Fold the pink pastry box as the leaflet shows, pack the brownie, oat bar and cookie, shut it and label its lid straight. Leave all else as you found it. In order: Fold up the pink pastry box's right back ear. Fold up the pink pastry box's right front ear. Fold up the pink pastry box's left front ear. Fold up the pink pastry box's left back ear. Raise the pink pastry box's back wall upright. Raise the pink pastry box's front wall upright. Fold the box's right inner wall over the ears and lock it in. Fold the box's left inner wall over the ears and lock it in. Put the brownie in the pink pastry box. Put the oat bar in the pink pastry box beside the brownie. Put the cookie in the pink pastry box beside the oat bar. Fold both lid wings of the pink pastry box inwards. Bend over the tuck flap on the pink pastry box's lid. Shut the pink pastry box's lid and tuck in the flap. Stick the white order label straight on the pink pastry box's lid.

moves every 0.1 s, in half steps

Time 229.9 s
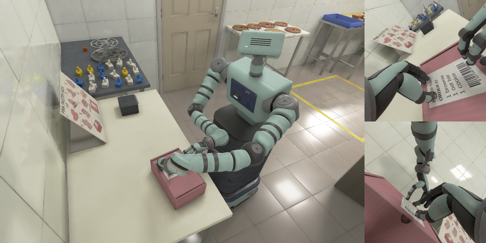C541 R512686400434566463442425470016t513525604i518554605m503553605e527687492 L489690386506599509576501435030t513482604i518439605m503440605e573647380

R492476531t500494500i500506500m500507500 L511494507
R484456561t500488500i500512500m500512500 L523482514m499491503
R483450573e469514546 L538480526
R485448575e471508542 L546484533m501503499
R485448573e477508542 L540496527500500500500m501506498
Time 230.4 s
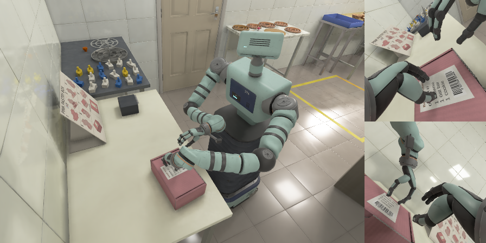C541 R508675416435566462442425470039t513514604i518565605m503565605e521690501 L497687391507599508577500436033t512482604i518439605m503434607e582646373

R485450571e481506539 L525508516m501506498
R483452571500502500500e480506537 L513516509
R482454567e484504533 L504516504m500502499
R489470543 L504496504
R497488516 L513480507
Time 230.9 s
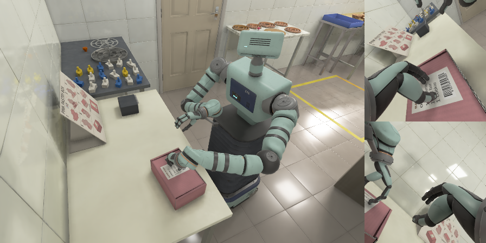C541 R504665430435566463441425470040t513513604i518566605m503565605e517691510 L500689393507599508577500436031t512483604i518439605m504439605e586648371

L529478518t500499500e521484485
L542486527
L536498522
L519508515
L509516509
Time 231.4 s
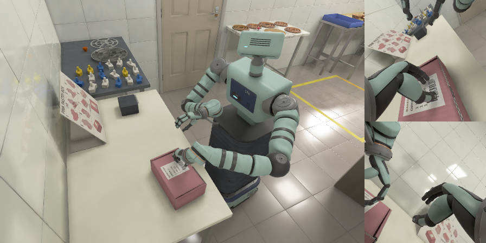C541 R505665430434566463441425470040t513513604i518566605m503565605e517692510 L507689397507599508577500436030t512482604i518439605m504439605e592646367

L502518504
L500510502
hold
L502502502
Lm500499501
L502496500t500503500i500497500m500495501
